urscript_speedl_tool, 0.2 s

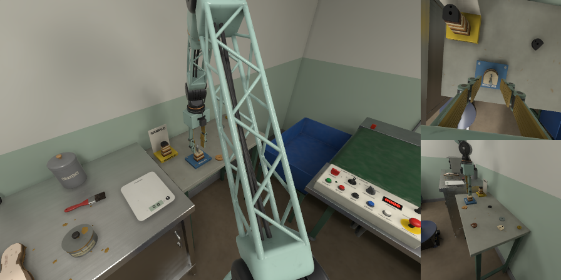R -71 668 825, 0 100 1, 74 -1 67, 60. Camera 779, 0 60 80, 100 0 0

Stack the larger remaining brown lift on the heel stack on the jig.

speedl(in_tool([-0.064, 0.089, -0.067, 0.02, -0.01, -0.61]), a=5)
rq_move(168)
